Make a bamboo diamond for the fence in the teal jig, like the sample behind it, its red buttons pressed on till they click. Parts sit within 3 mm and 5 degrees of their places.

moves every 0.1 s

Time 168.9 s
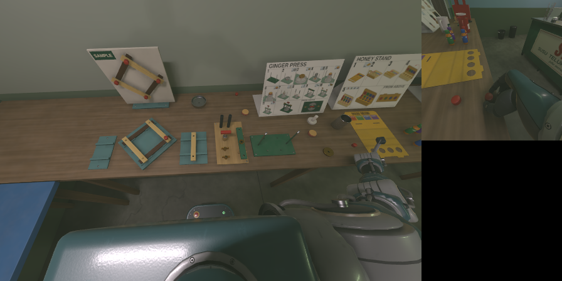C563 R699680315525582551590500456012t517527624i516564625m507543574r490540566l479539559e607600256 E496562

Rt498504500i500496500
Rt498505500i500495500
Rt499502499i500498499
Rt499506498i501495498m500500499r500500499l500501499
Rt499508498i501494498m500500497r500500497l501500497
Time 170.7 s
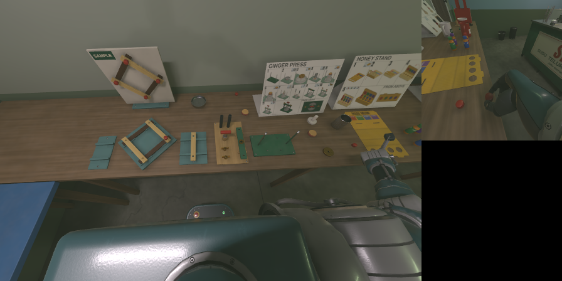C563 R697669315524582552590500457009t515530624i515562625m507544565r490542558l478541552e612596246 E496562

R472462499500493500500t502505499i501495499e521463462
R460472500500491501500i501493498e513472464
R450483500500489501500t501507498m500500499r500501500e504485464
R445491500500489500500r499501499e499493467
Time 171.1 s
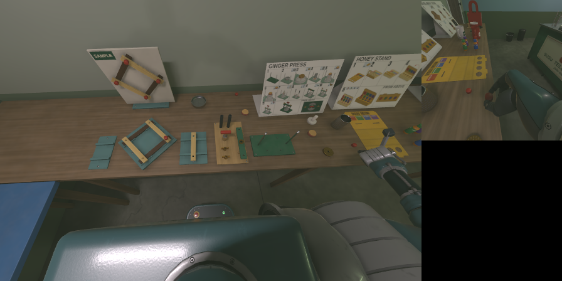C563 R680659315518582554595500469008t517530624i515562625m506544566r490542559l478541553e618584230 E496562

R442498499500489500500l501500499e497498472
R441500499500489501500e495501475
R441501499500488501500t500506499r500500499e494502478
R441500500500488501500e494503481
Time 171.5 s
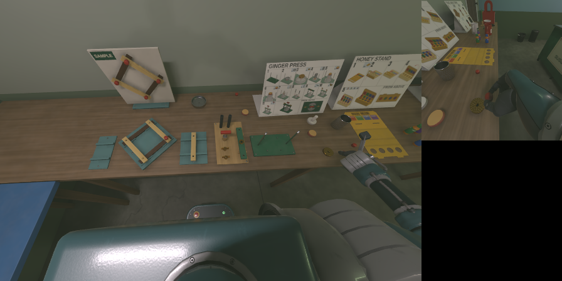C563 R659659314510583556598500482008t516530624i515562625m506544565r490542558l479541552e617584219 E496562

R442501500500489500500e494504483
R442500500500489500500e494504486
R442500499500489501500e495503489
R441501499500489501500e495504491
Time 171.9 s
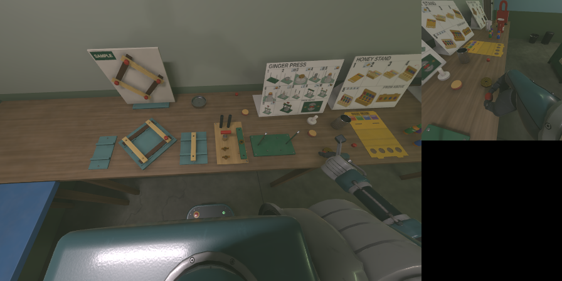C563 R632659314500583556600501499008t516530624i515562625m506544565r490542558l479541552e614585213 E496562

R442501500500488501500e495506493
R442500500500488500500e495507496
R442500500500489500500i501494499e496507498
R441500500500489501500t500504499i500496499r500500501l500500501e496509500
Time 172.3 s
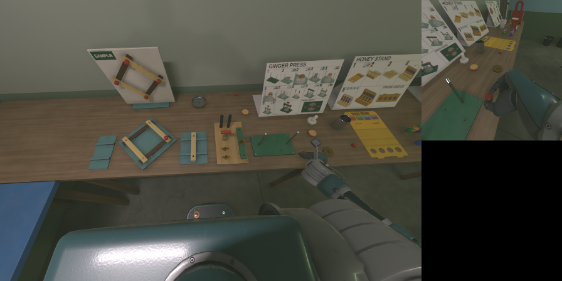C563 R608659314491583555599501515008t516530624i515562625m506544565r490542558l479541552e612588211 E496562

R442501501500489501500m500500501e495511502
R442501500500489500500m500500502r500499502l500499502e494514503
R442500500500489500500e492516504
R441500500500489501500e491518505
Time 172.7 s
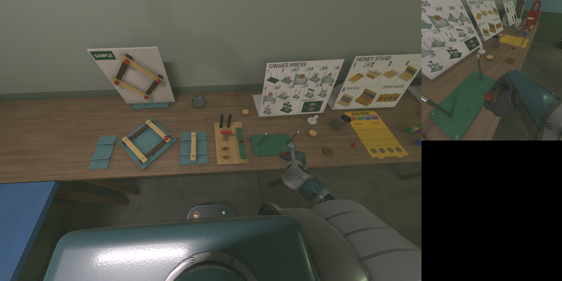C563 R584659313482583553595501530009t516530624i515562625m506544567r490541560l478540554e609594212 E496562

R441500500500488501500e489520506
R441501500500488500500e486523506
R442500500500489500500e484524507
R442500500500489501500e482524508
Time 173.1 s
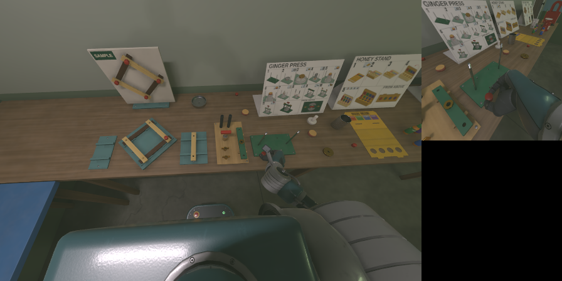C563 R560659313474583550589501545009t516530624i515562625m506544567r490541560l478540554e603605215 E496562

R442501500499489501500e480525508
R441500500499489500500e477526509
R441500500500489500500e475526510
R441500500500489501500e474525510
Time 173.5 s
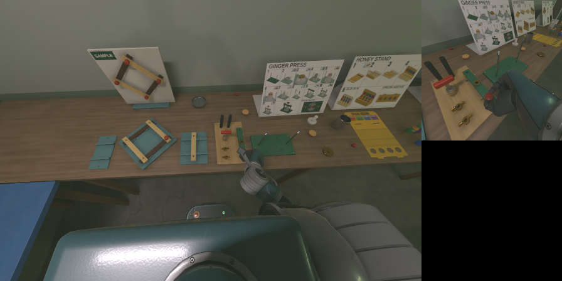C563 R536659313466583545581502558009t516530624i515562625m506544567r490541560l478540554e593616218 E496562

R442501500500488501500e473524511
R442500500500488500500e472522513
R442500499500489500500e470520514
R441500500500489501500e468519515
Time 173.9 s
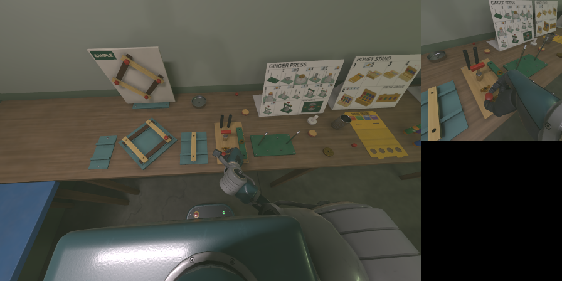C563 R512659312459583539571502570009t516530624i515562625m506544567r490541560l478540554e580626223 E496562

R441500500500489501500e467518515
R442500500500489500500e467516516
R442500499500489500500e466513517
R442500500500489501500e466512517
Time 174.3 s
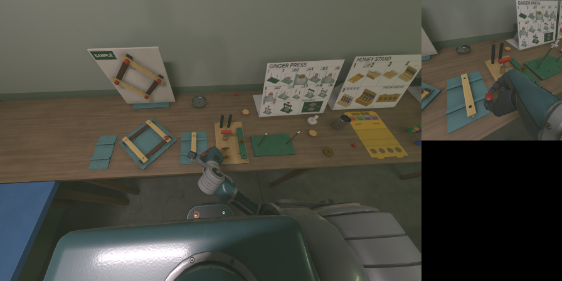C563 R489659312453583532559503580009t516530624i515562625m506544567r490541560l478540554e566633230 E496562

R442500500499489501500e465510518
R442500500499489500500e468507525
R442500500500489500500e468505526
R442500500500489501500e466504523
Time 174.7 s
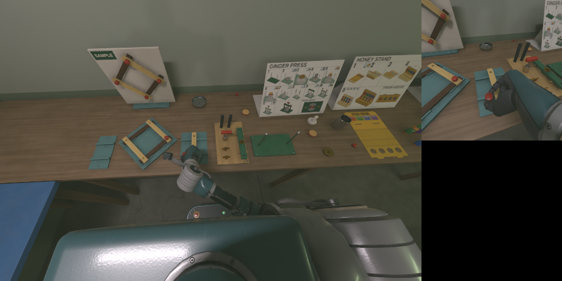C563 R468659312449583525548503588009t516530624i515562625m506544567r490541560l478540554e552636239 E496562

R442500499500489501500e464502519
R441499499500489500500t501505499i501494499e463500519
R442500500500489500500t501506498i501493498e462497519
R442499500500489501500t501507498m500500499r500501499l501501499e466494530
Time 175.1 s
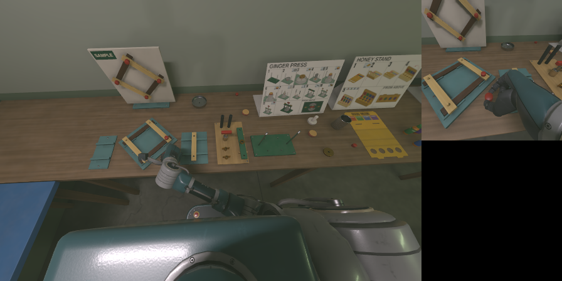C563 R441659311445582515532504595008t517530624i515562625m506544567r490541560l478540554e536637247 E496562

R445501500500489501500i501493498r500501498e474489543
R450503501500490500500m500501498e478485550
R461507501500493500500l500500499e480484542
R471510500e483487529
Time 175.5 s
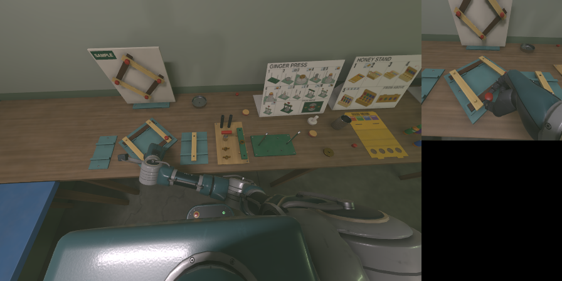C563 R421661311444582509520503598009t517530624i515562625m506545565r490542558l479541553e526631264 E496562

R483511499e489491518
R493509499t501506499e496495512
R498506499t501505499i501494499e500497506
Rt500504499i500496499m500499501r500500501l500500501
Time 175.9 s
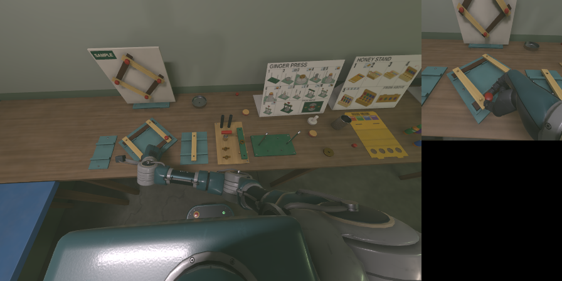C563 R418665311443582508520504598009t517529624i515562625m506545565r490542558l478541552e523628269 E496562

Rm500499502
Rr500500502l501500502
Rm500500502
hold
R501500499
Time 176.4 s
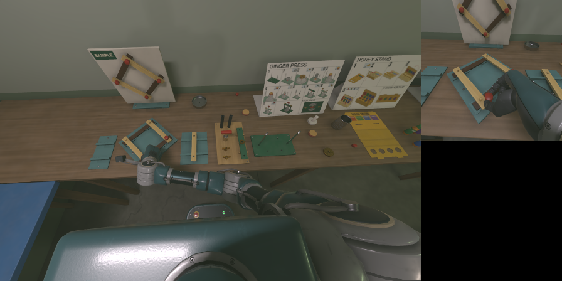C563 R418665311443582508520504598009t517529624i515562625m507544567r490542560l479541554e523628270 E496562

R502501499
hold
hold
hold
Ri501495499r500499500l501499500
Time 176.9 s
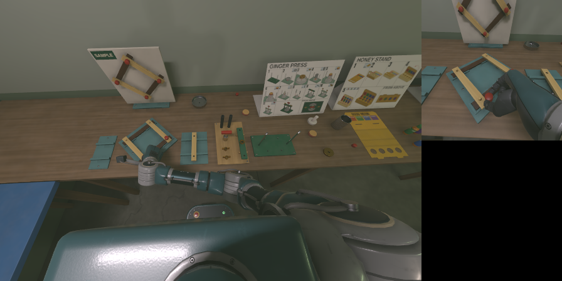C563 R418665311443582508520504598009t517529624i515562625m507544567r490542560l479541554e523629269 E496562

hold
hold
Rl501499499
hold
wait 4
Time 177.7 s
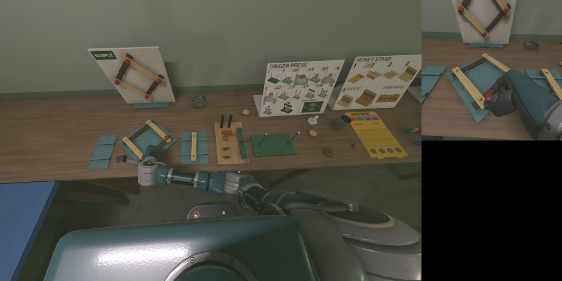C563 R418665311443582508520504598009t517529624i516562626m507544568r490541560l480539554e523629269 E496562

R491501501e493495508
R482503502500499501500e485490514
R481505502e484490513
R488507501e489492509
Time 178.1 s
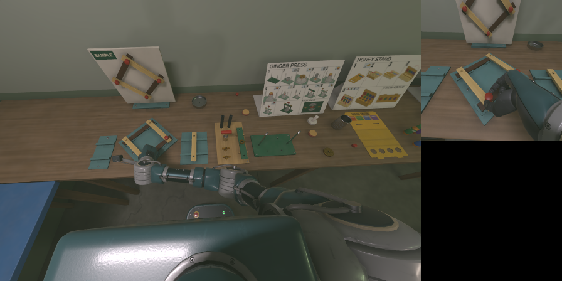C563 R414666311443582508519504598009t517529624i516562626m507544568r490541560l480539554e519626273 E496562

R495506500e494494507
R499505500e498495507
R500505500e499496507
R500505500e500497507
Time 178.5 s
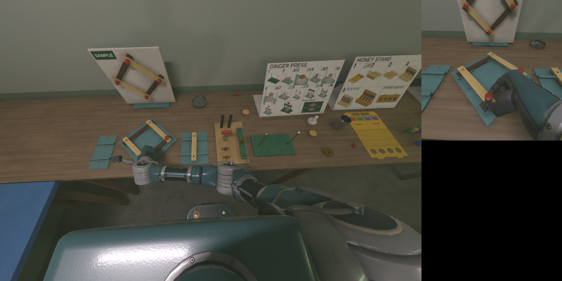C563 R411669312443582508519504598009t517529624i516562626m507544568r490541560l480539554e517624276 E496562

R500504499e500497507
R501504499e500496507
hold
hold
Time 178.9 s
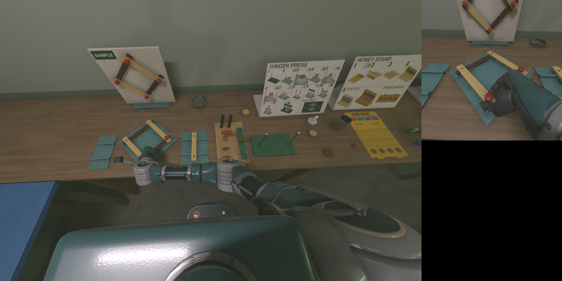C563 R412671311443582508519504598009t517529624i516562626m507544568r490541560l480539554e517622278 E496562

hold
Rt500502499i500498499
Rt500499500i500499500
Ri500501500
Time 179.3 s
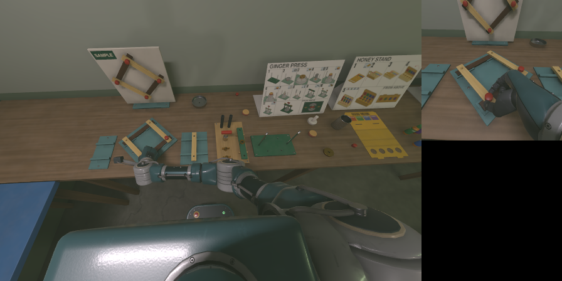C563 R412671312443582508519504598010t516529624i516562625m507544568r490541560l480539554e517622278 E496562

Rt500499500i500502500
Rt500498500i500503500
Rt500497500i500503500
Rt500493500i500508500m500500502r500500502l500500502
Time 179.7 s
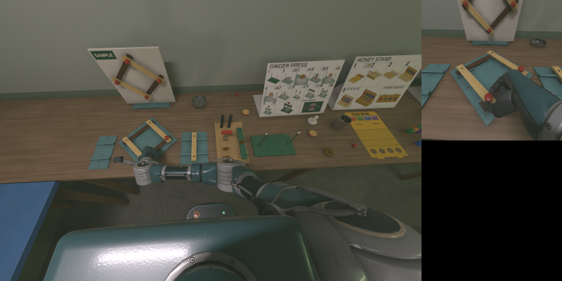C563 R412671312443582508519504598013t516526624i516565626m507544568r490541560l480539554e517622278 E496562

Rt499495500m500499504r500500503
Ri499505500r500501503l499501504
Rm500500504r500500502l500500503
Rr500500502l500500503
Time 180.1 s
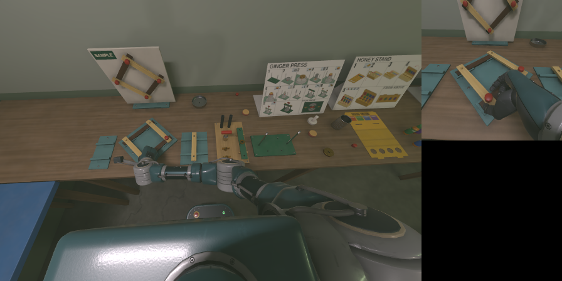C563 R412671312443582508519504598021t516522624i515572626m507543572r490541563l479539557e517622278 E496562

hold
R500496499m500500501r500500502
R500490499r500499501l500500501
R499486498r500499501
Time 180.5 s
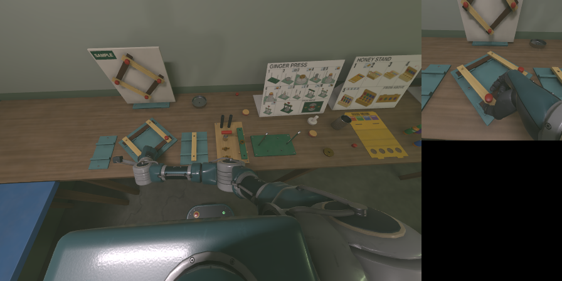C563 R412669311443582507519504598021t515521624i515572626m507543574r490541565l479539559e518622279 E496562

R499485496
R498488491
R497493486
R497500484
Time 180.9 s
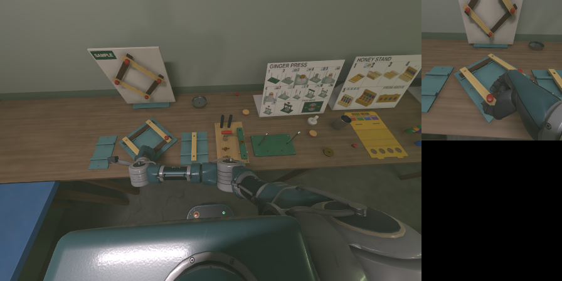C563 R411664308443582508519504598021t515521624i515572626m507543574r490540566l479539560e517622278 E496562

R497504487e497501496
R499507492e498500498
R500507497e499500499
R501507498e500501499
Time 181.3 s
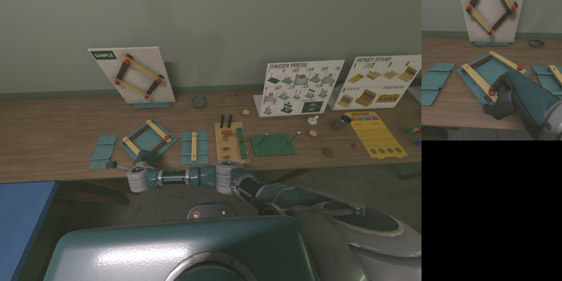C563 R410666305443582508519504598021t515521624i515572626m507543574r490540566l479539560e516623277 E496562

R500506499
R500507499
R500509499
R501511499
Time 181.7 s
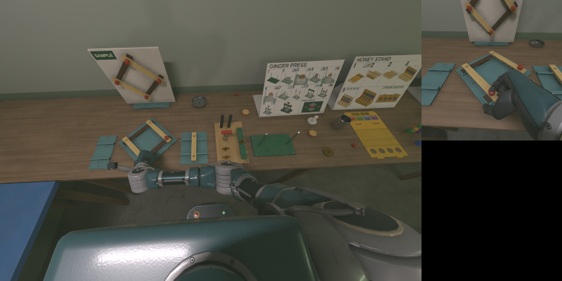C563 R410667305442581508519503598021t515521624i516571625m507543574r490540566l479539560e516623277 E496562

R500513499i499502500
R500514498
R500513498
Ri498503501
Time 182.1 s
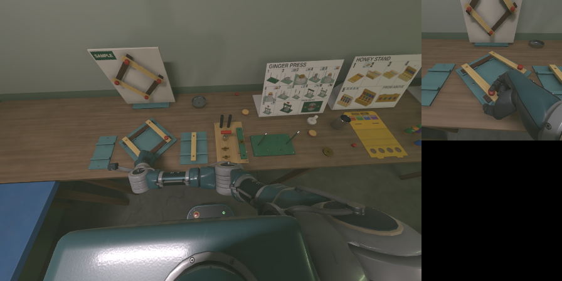C562 R409668306442581510519502598021t515521624i516571625m507543574r490540566l479539560e515623276 E496562

hold
Ri497503501
R500511499i497504501
R500508499
R500503499
R500498499498500499500i497504501
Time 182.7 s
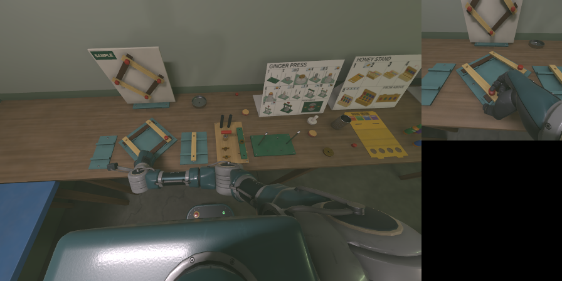C563 R409668305442581509519502598021t515521624i515572625m507543574r490540566l479539560e515623276 E496562

R501489500
R501479500e501496507
R500473499i501499500e500495509
R500474498i501497499e499495507
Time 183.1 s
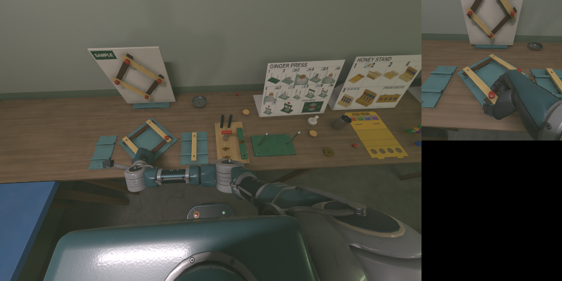C563 R410660305443582508519503598023t515521624i514575626m507543574r490540566l479539560e517622278 E496562

R500481499
R500490499
hold
hold
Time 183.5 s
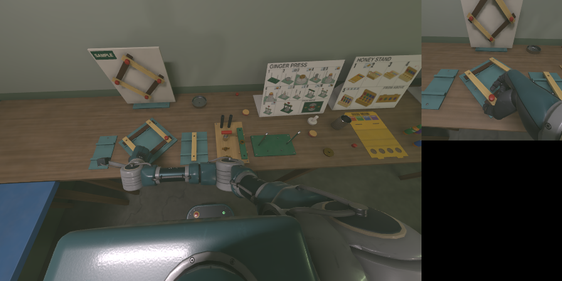C563 R410655305443582508519504598022t515521624i515572625m507543574r490540566l479539560e516622279 E496562

hold
B500497496
B501489483
B501478464
B501467447
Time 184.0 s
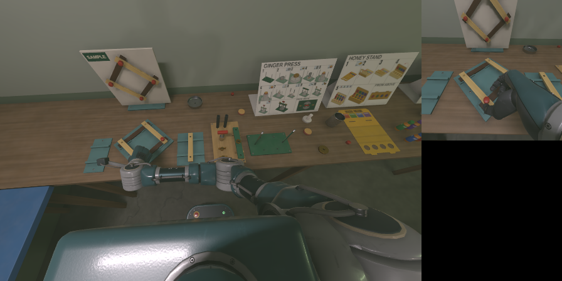C563 R411656305443582508519503598022t515521624i515572625m507543574r490540566l479539560e518622279 E496562

B501460437
B502459435
B501463441
B501472454
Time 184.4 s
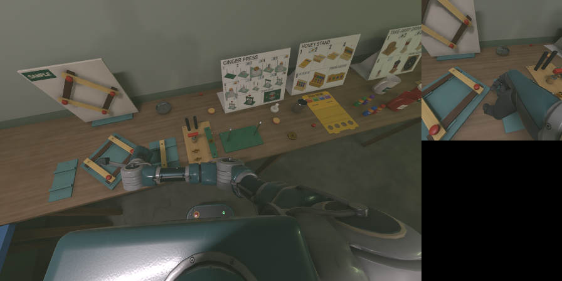C563 R410655305443581508519504598022t515521624i515572625m507543574r490540566l479539560e515622278 E496562

R497500498 B500483472
hold
hold
hold
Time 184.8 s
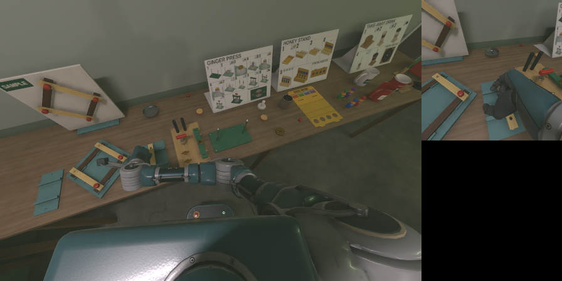C563 R409655305443582508518504598022t515521624i515572625m507543574r490540566l479539560e515621279 E496562

hold
hold
hold
hold
